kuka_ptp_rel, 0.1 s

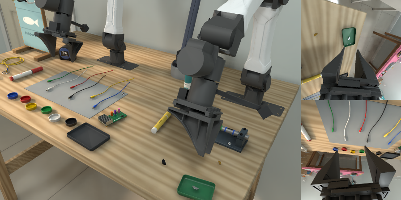R joints 2 -12 117 52 91 -18, 333 -308 916, 39 0 -92, -30 94 -13, 75. L joints 6 7 110 35 93 -86, 472 312 892, 46 1 -89, 89 -2 46, 35. Camera 906 470 1281, -71 -49 -51, -57 82 0

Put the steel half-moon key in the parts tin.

END
